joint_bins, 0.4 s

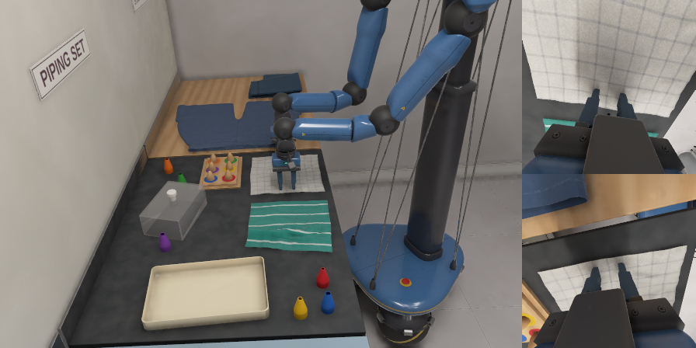R joints -2 6 97 0 -103 115, 469 -198 820, -1 0 -100, -92 39 1, 34. L joints -25 27 67 0 -93 -88, 546 -3 819, -1 -1 -100, -92 39 0, 35. Torso joints 704. Base. Camera 1068 1199 1692, -28 -80 -53, -93 37 -6

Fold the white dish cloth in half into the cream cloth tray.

128 128 125 128 130 128 91 128 128 126 128 130 128 94 128 128 128 128
